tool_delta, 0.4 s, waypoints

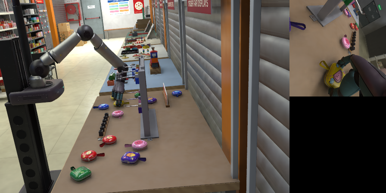R -224 596 1809, -26 97 0, -1 0 -100, 65, tips 15 10 125, 23 90 127, 6 89 125, -10 41 64, -21 40 58. Base. Camera 617, -3 30 95, 100 9 0

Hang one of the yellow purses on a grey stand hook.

R493508478502501500484t502534493i499486499m500479496r500500495l500500497 B500500500
